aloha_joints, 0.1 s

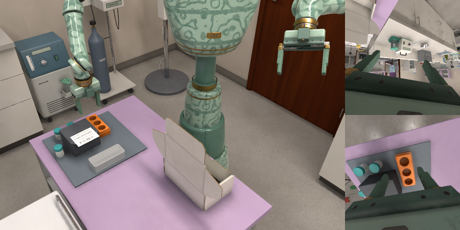R joints -8 73 -39 86 82 -51 -11, 224 -530 110, 0 -1 -100, -58 82 -1, 73. L joints 58 51 -65 116 54 -70 54, 535 185 436, 75 -24 -62, 45 87 21, 110. Torso joints 662. Base. Camera 1311 -248 911, -78 5 -62, 7 100 -1
[1.009, 0.893, -1.140, 2.031, 0.939, -1.230, 0.943, 1.00, -0.133, 1.272, -0.684, 1.503, 1.432, -0.889, -0.197, 0.67, 0.662, 0.000, 0.000, 0.000]

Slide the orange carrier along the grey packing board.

[1.009, 0.893, -1.140, 2.031, 0.939, -1.230, 0.943, 1.00, -0.114, 1.189, -0.695, 1.415, 1.397, -0.876, -0.242, 0.67, 0.662, 0.000, 0.000, 0.000]
